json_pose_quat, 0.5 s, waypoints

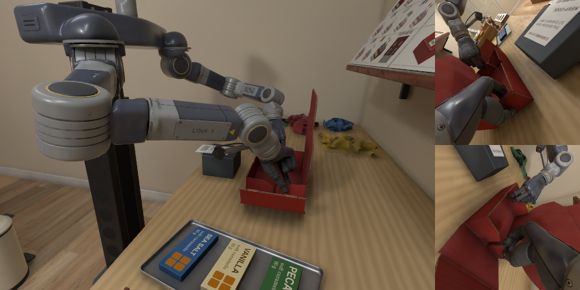R 533 -134 61, 45 1 -89, -1 100 0, 0, tips 14 40 124, 23 52 126, 6 53 124, -10 43 56, -22 42 51. L 487 92 38, 20 -4 -98, 3 100 -3, 11, tips 15 -30 125, 23 -55 124, 6 -56 124, -10 -44 56, -22 -42 51. Base. Camera 526 -714 378, -27 90 -34, 96 28 -1
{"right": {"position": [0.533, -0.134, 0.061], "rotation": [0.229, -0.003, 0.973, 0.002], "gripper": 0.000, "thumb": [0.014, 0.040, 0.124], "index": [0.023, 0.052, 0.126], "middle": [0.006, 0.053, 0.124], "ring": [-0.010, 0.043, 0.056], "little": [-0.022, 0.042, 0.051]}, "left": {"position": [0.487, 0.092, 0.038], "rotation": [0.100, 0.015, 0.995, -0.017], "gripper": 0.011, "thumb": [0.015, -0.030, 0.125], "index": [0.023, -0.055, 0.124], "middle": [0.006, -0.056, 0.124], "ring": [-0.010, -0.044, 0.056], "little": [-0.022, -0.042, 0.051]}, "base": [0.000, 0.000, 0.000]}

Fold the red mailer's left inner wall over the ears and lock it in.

{"right": {"position": [0.534, -0.134, 0.058], "rotation": [0.226, -0.004, 0.974, 0.000], "thumb": [0.021, 0.060, 0.116], "index": [0.020, 0.040, 0.120], "middle": [0.005, 0.048, 0.122], "ring": [-0.010, 0.043, 0.055]}, "left": {"position": [0.487, 0.099, 0.018], "rotation": [0.088, 0.009, 0.996, -0.026], "gripper": 0.000, "thumb": [0.016, -0.047, 0.120], "index": [0.023, -0.053, 0.123], "middle": [0.006, -0.054, 0.123], "ring": [-0.010, -0.043, 0.056], "little": [-0.022, -0.041, 0.051]}}
